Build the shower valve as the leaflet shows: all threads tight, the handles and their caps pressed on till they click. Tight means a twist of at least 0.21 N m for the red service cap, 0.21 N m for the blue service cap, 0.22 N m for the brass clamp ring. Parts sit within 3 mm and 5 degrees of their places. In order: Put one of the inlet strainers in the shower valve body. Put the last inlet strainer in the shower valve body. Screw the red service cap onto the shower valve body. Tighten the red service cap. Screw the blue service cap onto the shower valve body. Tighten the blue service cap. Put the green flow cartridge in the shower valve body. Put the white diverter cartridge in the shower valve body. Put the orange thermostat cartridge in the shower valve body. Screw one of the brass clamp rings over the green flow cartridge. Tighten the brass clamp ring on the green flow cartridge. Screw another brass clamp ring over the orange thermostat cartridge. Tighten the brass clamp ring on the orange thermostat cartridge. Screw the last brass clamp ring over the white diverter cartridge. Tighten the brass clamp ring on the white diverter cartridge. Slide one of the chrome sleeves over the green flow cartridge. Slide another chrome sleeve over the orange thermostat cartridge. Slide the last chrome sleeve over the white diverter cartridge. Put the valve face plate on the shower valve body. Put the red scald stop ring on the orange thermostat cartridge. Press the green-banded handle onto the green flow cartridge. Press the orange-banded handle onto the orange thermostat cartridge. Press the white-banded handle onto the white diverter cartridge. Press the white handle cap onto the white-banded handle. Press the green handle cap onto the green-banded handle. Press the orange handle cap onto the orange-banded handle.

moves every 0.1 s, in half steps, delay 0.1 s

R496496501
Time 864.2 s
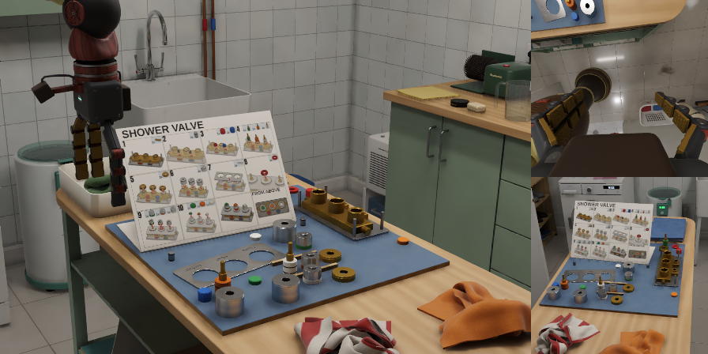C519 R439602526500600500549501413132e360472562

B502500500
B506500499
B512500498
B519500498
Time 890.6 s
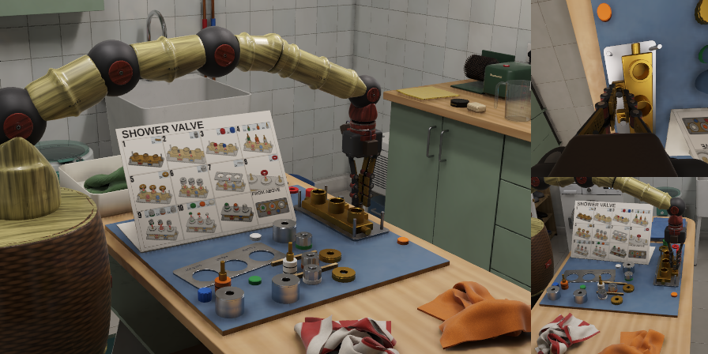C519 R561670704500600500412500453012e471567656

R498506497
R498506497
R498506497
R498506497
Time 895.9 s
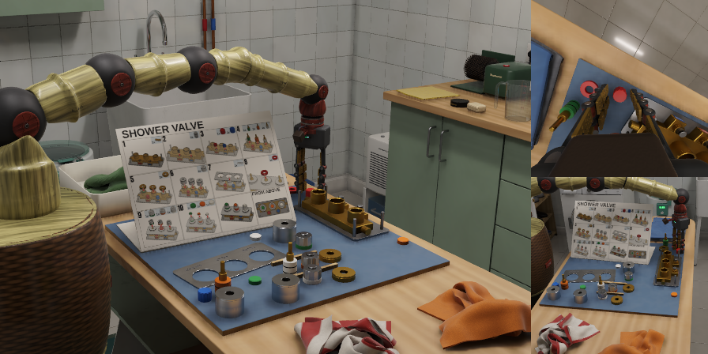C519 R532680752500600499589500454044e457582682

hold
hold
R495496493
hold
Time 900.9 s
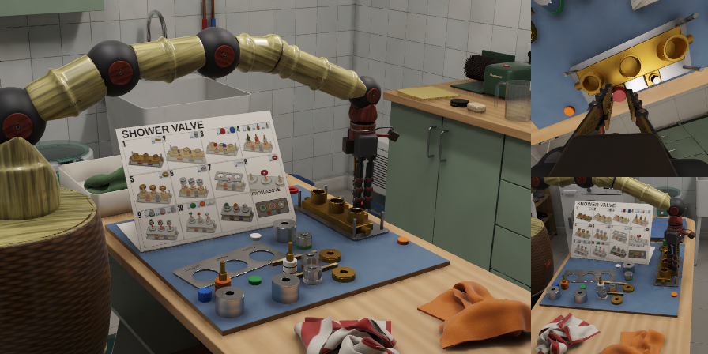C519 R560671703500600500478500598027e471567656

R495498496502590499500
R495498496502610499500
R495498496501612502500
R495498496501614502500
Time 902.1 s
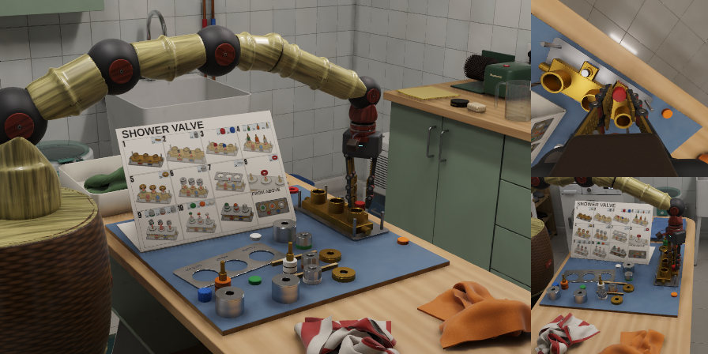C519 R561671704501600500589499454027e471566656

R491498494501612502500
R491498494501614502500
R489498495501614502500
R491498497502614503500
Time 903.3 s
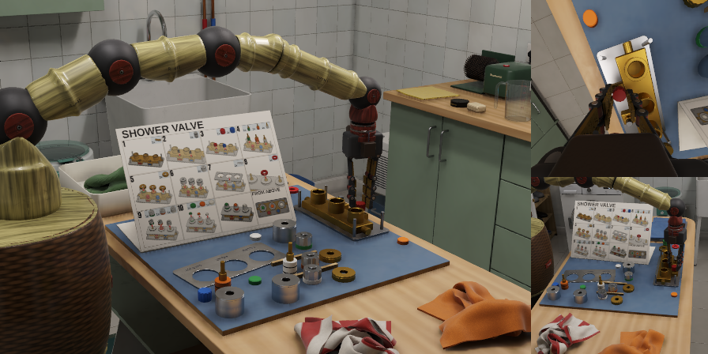C519 R561671703500600500402500480027e471567656

R493496497500612500500
R493496497500612500500
R493496497500606500500
R493496497500568500500
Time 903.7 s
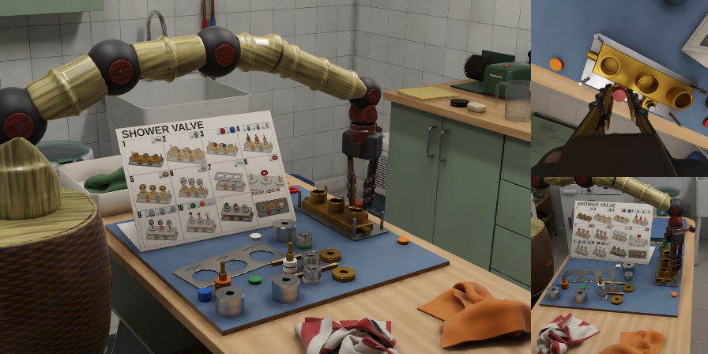C519 R561671703500600500419500558027e471567656

R493496497500526500500
hold
hold
R495496496500500500500
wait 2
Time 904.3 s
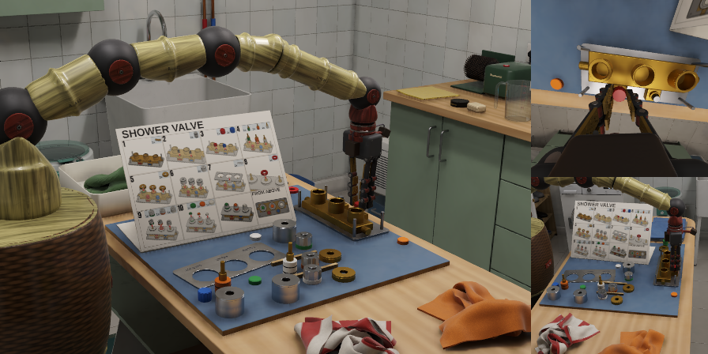C519 R561671703500600500433500574027e471567656

hold
R495496496500502500510
R495496496500504500508
R493496497500504500500
R493496497500498500500
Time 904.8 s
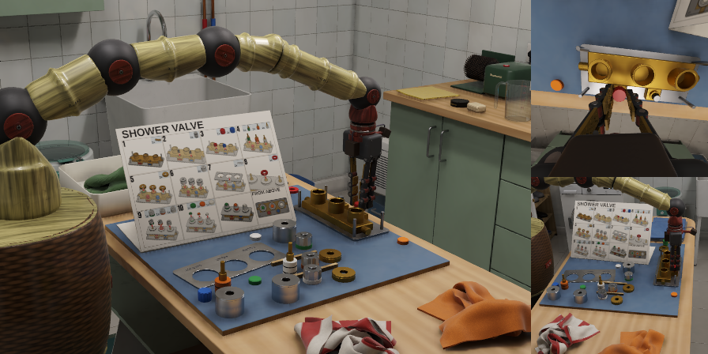C519 R561671703500600500434500575027e471567656

R495496496500456500500
R498494497500412500500
R501496497500390500500
R499496498500386500500
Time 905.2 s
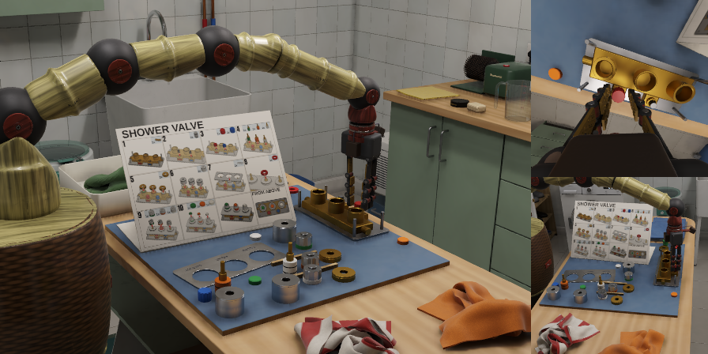C519 R560671703500600500415500553035e471567656

R498496497500384500500
R497494495500384500500
R497496495500384500500
R498496497500386500500
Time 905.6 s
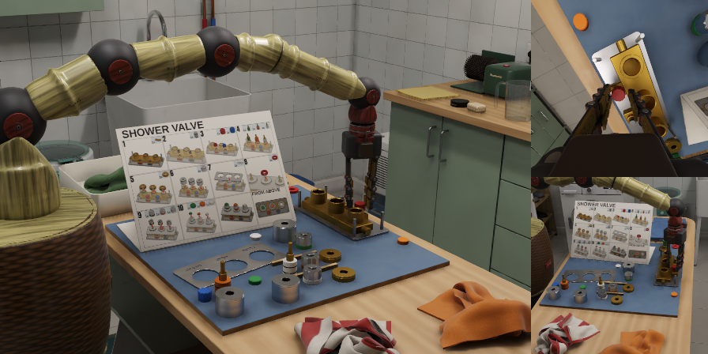C519 R560671703500600500404500472035e471567656

R498496497500386500500
R498496497500386500500
R497496495500384500500
R497496495500384500500
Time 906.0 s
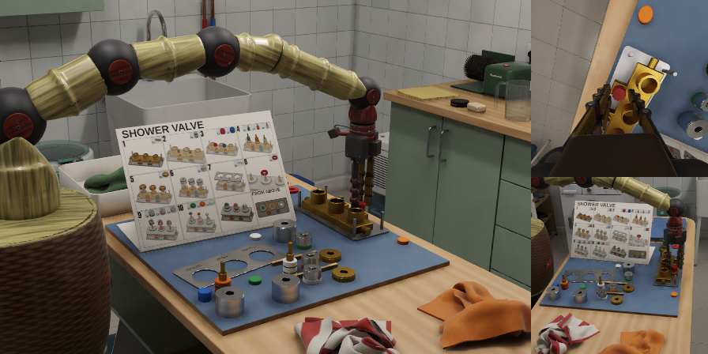C519 R560671703500600500456500410035e471567656

R498494497500386500500
R498496497500386500500
R498498497499384498500
R497498495499384498500
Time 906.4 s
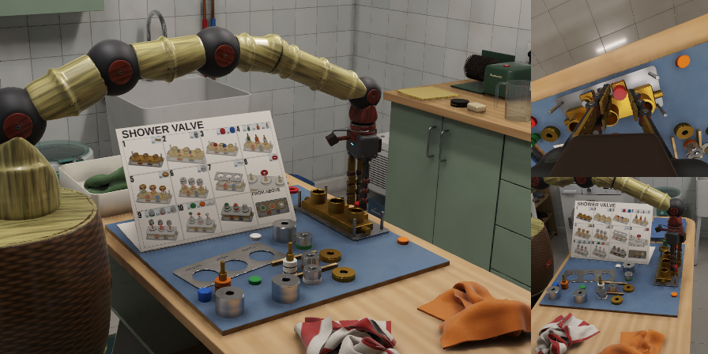C519 R560671703500600500538501407035e471567656

R496494498500386500500
R496494498498386501500
R498496497500386500500
R497498495500384500500
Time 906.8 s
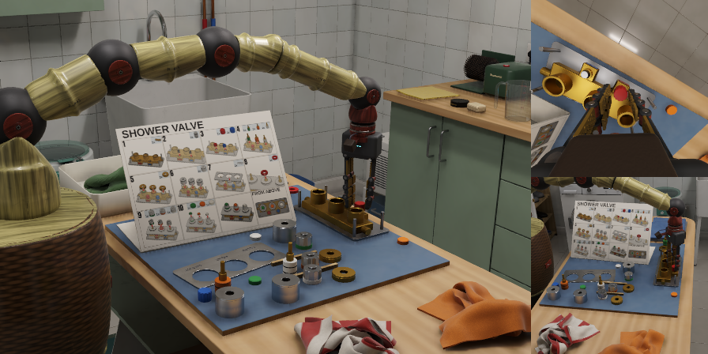C519 R560671703500600500594500466035e471567656

R497498495500384500500
R498496497500392500482
R496496498500430500500
R495496496500468500500
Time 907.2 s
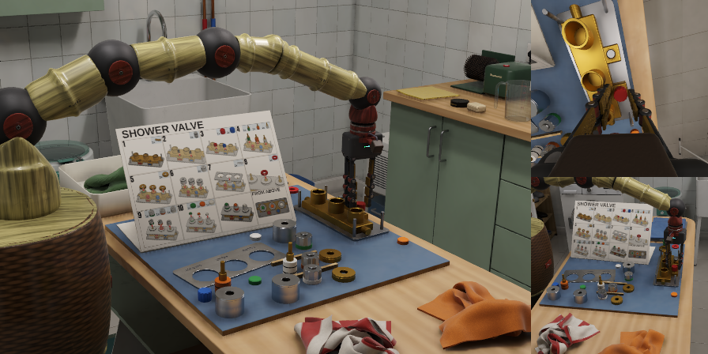C519 R560671703500600500589500546035e471568656

R497496495500488500500
R497496495500502500500
R494496495500544500500
R494496495500588500500
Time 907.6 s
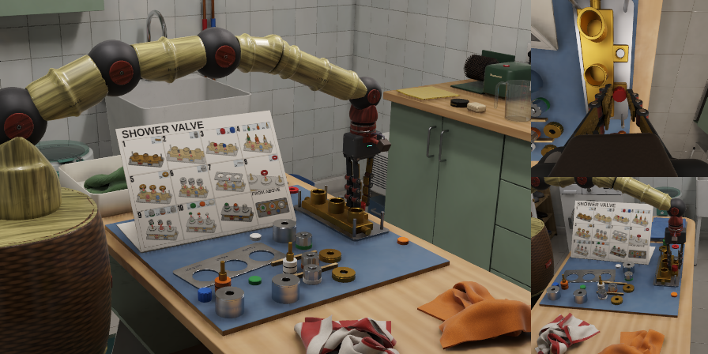C519 R561671704500600500581500558028e471567656

R494496495500612500500
R493496493500616500500
R493496493500616500500
R493496493501618502500
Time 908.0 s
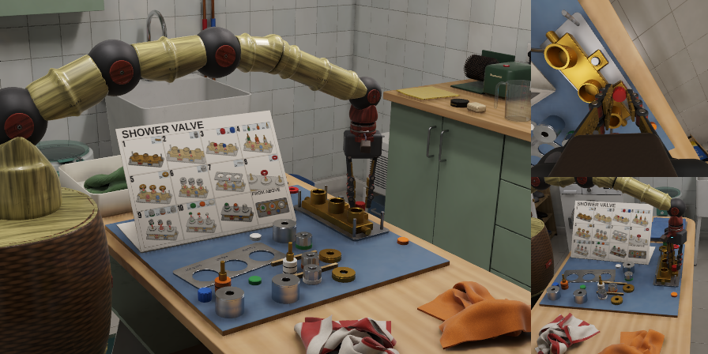C519 R561671704500600500600500491027e471567656

R491496494501618502500
R491496494500618500500
R491496494501618502500
R491496494501618502500
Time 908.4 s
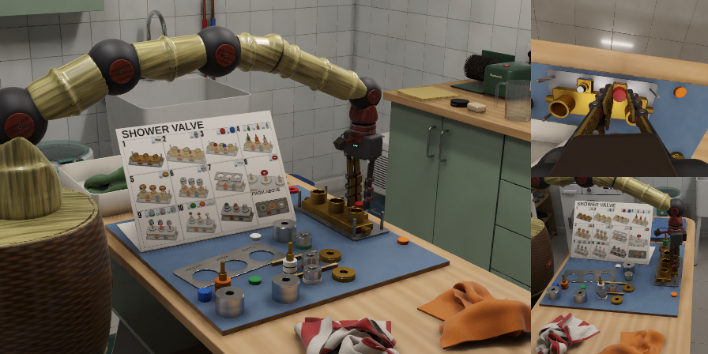C519 R561671704501600500560500420027e471566656

R491496494501618502500
R491496497501616502500
R491496497501616502500
R491496497501618502500
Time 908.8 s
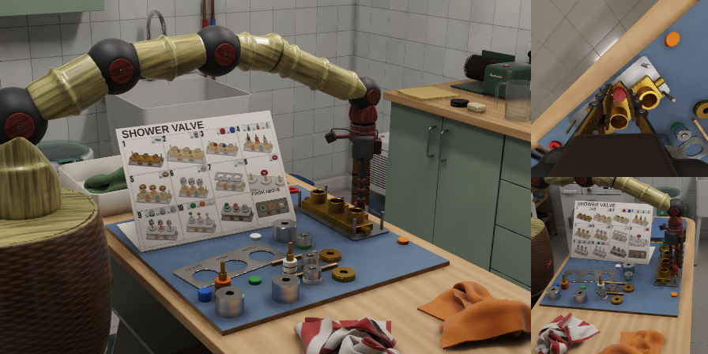C519 R561671703501600500481500402027e471566656

R491496497501618502500
R491496497503618501500
R492496498503616501500
R492496498503616501500
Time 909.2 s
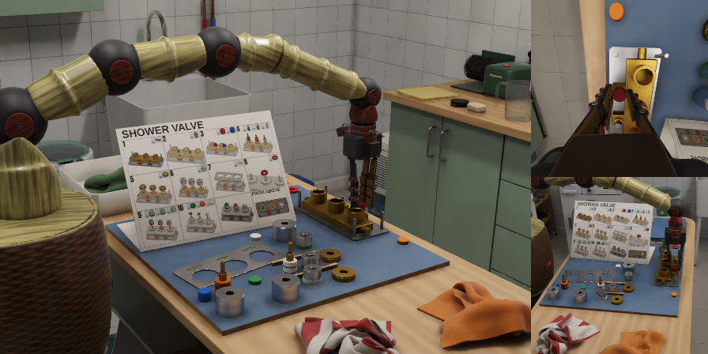C519 R561671703500600499414500449027e471567656

R493496497503618501500
R493496497501618502500
R493496497500618500500
R493496497500610500500
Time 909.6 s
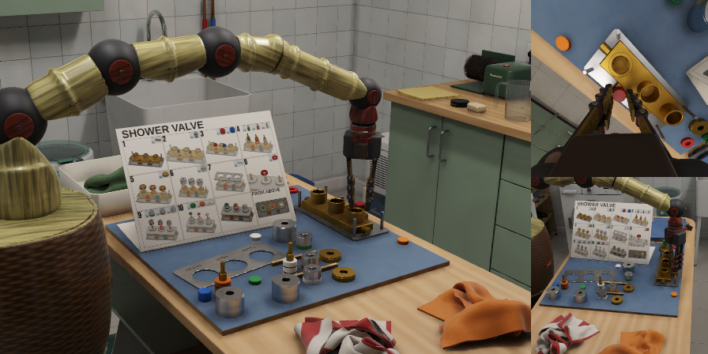C519 R561671703500600500404500529027e471567656

R493496497500570500500
R493496497500528500500
hold
hold
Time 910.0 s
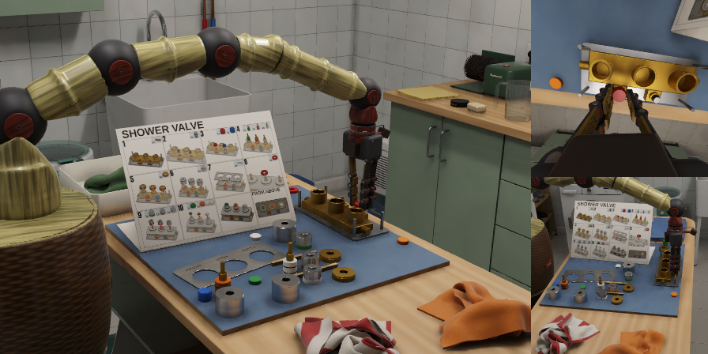C519 R561671703500600500431500573027e471567656

R495496496500500500500
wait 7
R495496496500500500510
R495496496500504500508
R495496496500508500500
R493496497500510500500
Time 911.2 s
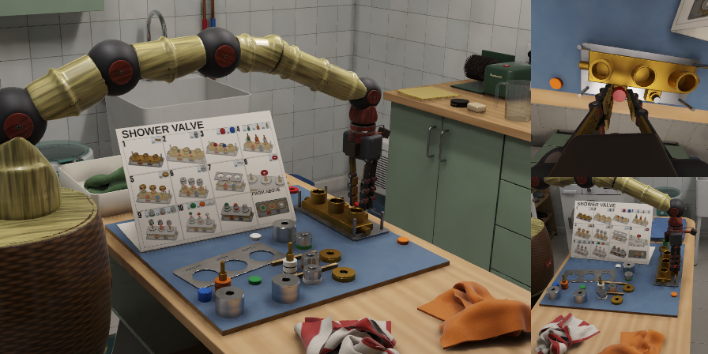C519 R561671703500600500432500573027e471567656

R493496497500500500500
R495496496500458500500
R498496497500414500500
R499496496500392500500
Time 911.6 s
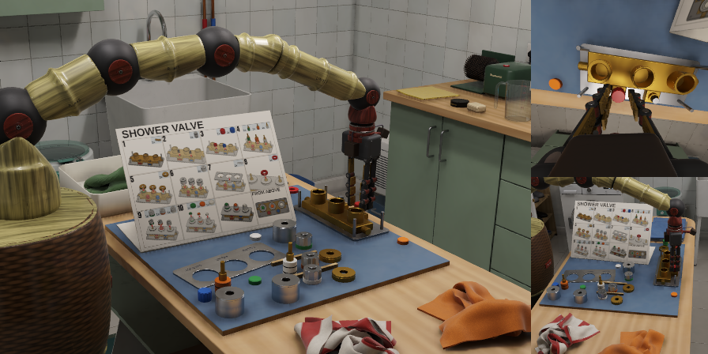C519 R560671703500600500426500567035e471567656

R498496497500386500500
R498496497500384500500
R498494497500384500500
R498496497500386500500
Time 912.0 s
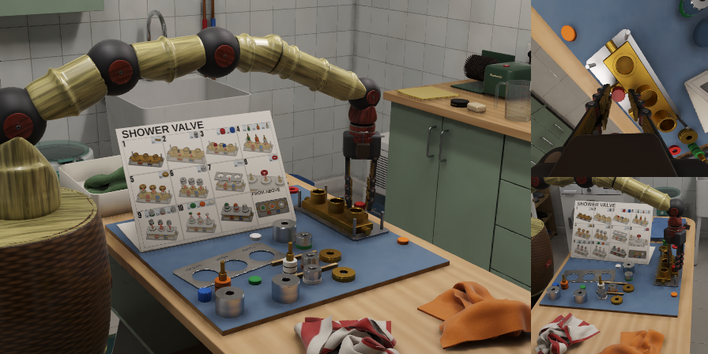C519 R560671703500600500400500493035e471567656

R497496495500386500500
R497496495500384500500
R498496497500384500500
R498496497500386500500
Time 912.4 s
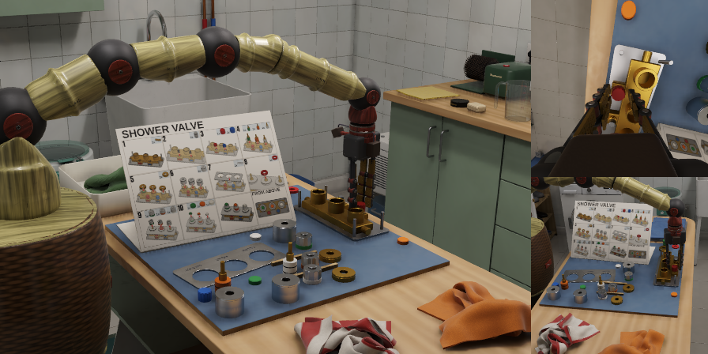C519 R560671703500600500439500421035e471567656

R498496497500386500500
R498496497500384500500
R498496497500384500500
R495496496500386500500
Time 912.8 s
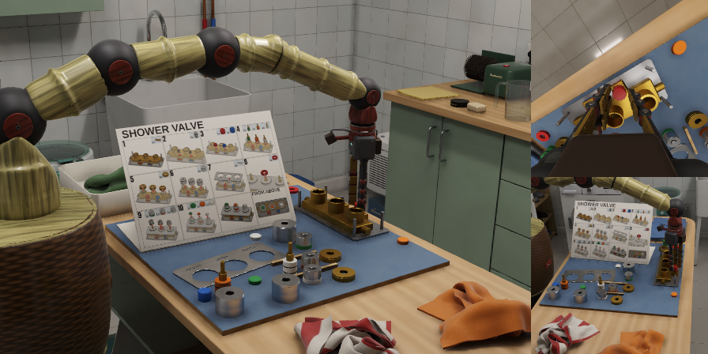C519 R560671703500600500518500402035e471567656

R495496496500386500500
R498496497499386498500
R497498495499384498500
R497494495500384500500
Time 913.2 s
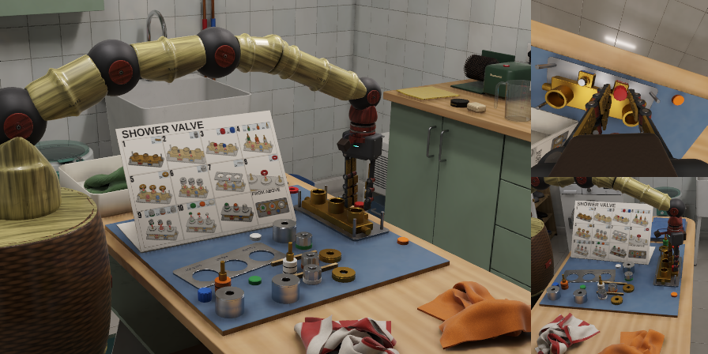C519 R560671703500600500585500447035e471567656

R498494497500386500500
R498496497500386500500
R496498498500392500482
R498496497500428500500
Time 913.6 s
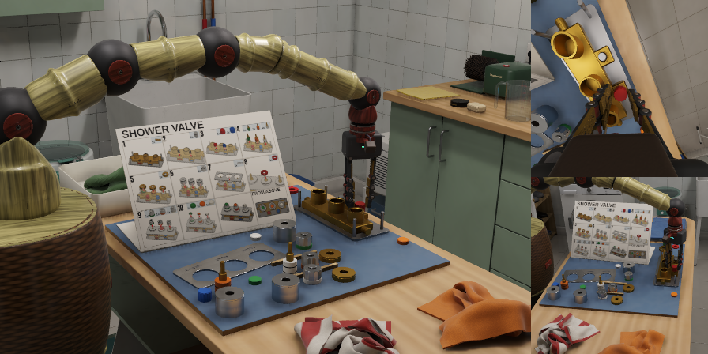C519 R560671703500600500596500528035e471567656

R498496497500468500500
R497496495500488500500
R495496496500502500500
R495496496500544500500
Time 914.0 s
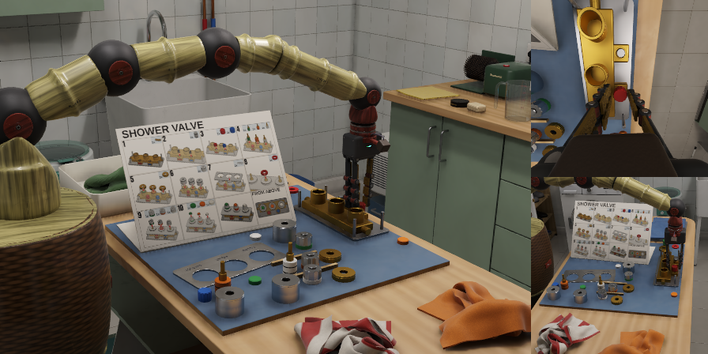C519 R560671703500600500581500559032e471568656

R494496495500588500500
R494496495500610500500
R494496495500616500500
R493496493500618500500
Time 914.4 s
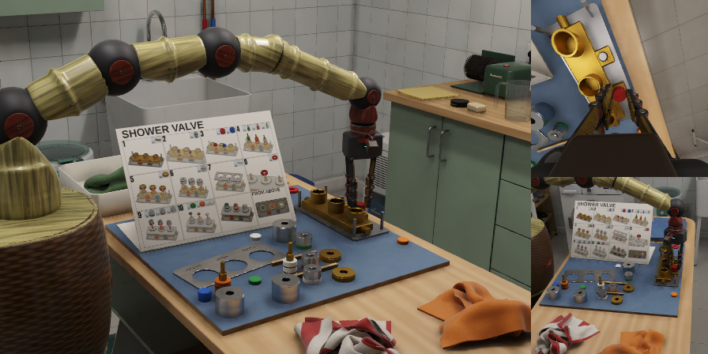C519 R561671704500600500599500512027e471567656

R491496494500618500500
R491496494500618500500
R491496494501616502500
R491496494501616502500
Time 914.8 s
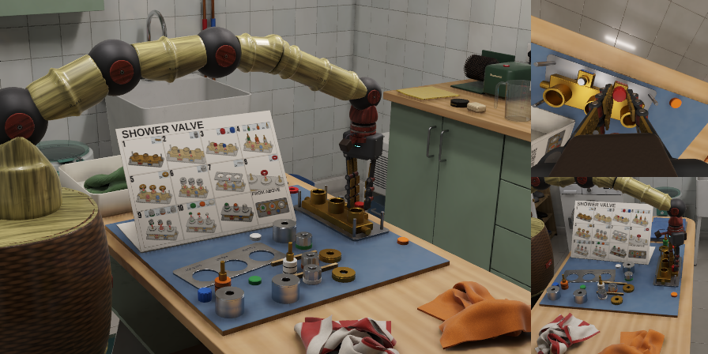C519 R561671704500600500575500434027e471567656

R491496494501618502500
R491496494501618502500
R491496497501618502500
R491496497501618502500
